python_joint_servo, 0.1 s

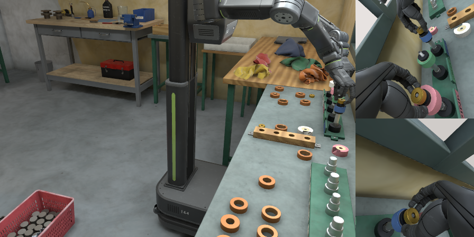R joints 98 19 -130 83 64 -66 117, 609 -152 141, -1 -1 -100, 78 -63 0, 29, tips 13 19 104, 21 60 105, 5 61 105, -9 36 48, -19 35 44. L joints 84 24 -107 70 105 -36 -23, 610 49 140, 0 3 -100, -49 87 2, 30, tips 12 -18 105, 20 -62 106, 5 -60 105, -8 -36 48, -18 -35 43. Torso joints 778. Base. Camera 442 -1351 563, -35 83 -43, 92 39 0
right.servo_j([1.715, 0.323, -2.270, 1.449, 1.112, -1.152, 2.044])
right.gripper.move(0.029)
right.move_thumb(0.013, 0.019, 0.104)
right.move_index(0.021, 0.060, 0.105)
right.move_middle(0.005, 0.061, 0.105)
right.move_ring(-0.009, 0.036, 0.048)
right.move_little(-0.019, 0.035, 0.044)
left.servo_j([1.469, 0.423, -1.869, 1.220, 1.826, -0.620, -0.400])
left.gripper.move(0.030)
left.move_thumb(0.012, -0.018, 0.105)
left.move_index(0.020, -0.062, 0.106)
left.move_middle(0.005, -0.060, 0.105)
left.move_ring(-0.008, -0.036, 0.048)
left.move_little(-0.018, -0.035, 0.043)
torso.move(0.778)
base.move(0.000, 0.000, 0.000)

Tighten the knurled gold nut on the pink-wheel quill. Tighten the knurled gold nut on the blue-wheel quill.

right.servo_j([1.695, 0.522, -2.213, 1.583, 0.885, -0.846, 1.614])
right.gripper.move(0.032)
right.move_thumb(0.013, 0.017, 0.104)
right.move_index(0.020, 0.061, 0.105)
right.move_middle(0.005, 0.062, 0.105)
right.move_ring(-0.009, 0.034, 0.053)
right.move_little(-0.019, 0.034, 0.047)
left.servo_j([1.572, 0.418, -2.034, 1.416, 1.198, -0.559, 0.711])
left.gripper.move(0.032)
left.move_thumb(0.013, -0.017, 0.105)
left.move_index(0.020, -0.062, 0.105)
left.move_middle(0.005, -0.061, 0.105)
left.move_ring(-0.008, -0.035, 0.052)
left.move_little(-0.017, -0.033, 0.048)
